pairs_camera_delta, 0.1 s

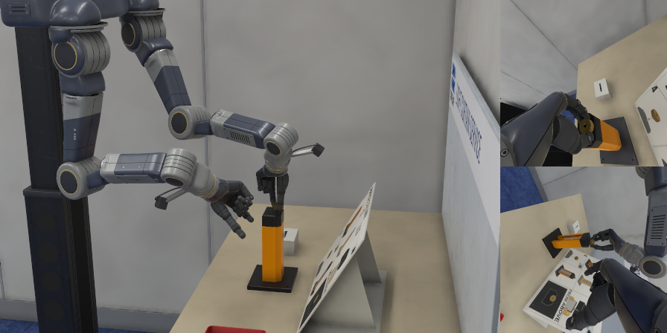R -11 137 1673, 64 76 10, 19 -28 94, 60, tips 15 -4 125, 15 98 125, 6 43 74, -10 41 66, -22 39 60. L 75 100 1922, 2 96 29, 16 28 -95, 21, tips 15 -27 124, 23 -63 125, 6 -64 125, -10 -43 56, -22 -42 51. Base. Camera 871, -1 -96 -29

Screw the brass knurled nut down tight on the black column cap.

R: position x=+0 y=+0 z=+0 thumb thumb_x=+0 thumb_y=+0 thumb_z=+0 index index_x=+0 index_y=+0 index_z=+0 middle middle_x=+0 middle_y=+0 middle_z=+0 ring ring_x=+0 ring_y=+0 ring_z=+0 little little_x=+0 little_y=+0 little_z=-1 | L: position x=-1 y=+2 z=+1 rotation rx=+0.3 ry=+12.5 rz=+3.7 grip=-15 thumb thumb_x=+2 thumb_y=-20 thumb_z=-6 index index_x=-2 index_y=+10 index_z=-3 middle middle_x=+0 middle_y=+8 middle_z=-3 ring ring_x=+0 ring_y=+1 ring_z=+0 little little_x=+1 little_y=+1 little_z=+0 | base forward=+0 left=+0 turn_left=+0.0
